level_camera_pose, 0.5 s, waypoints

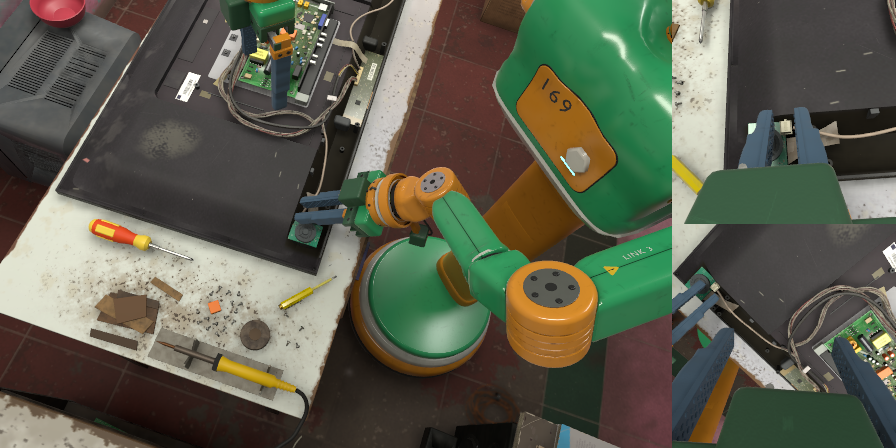R -32 515 418, 0 100 0, -46 0 89, 80. L 34 691 312, -67 71 21, 28 -1 96, 16. Camera 771, 10 92 39, 99 -11 0
R492629355500600500454500589080 L509673328433571521528499596016

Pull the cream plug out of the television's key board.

L507678329433571521528499596013
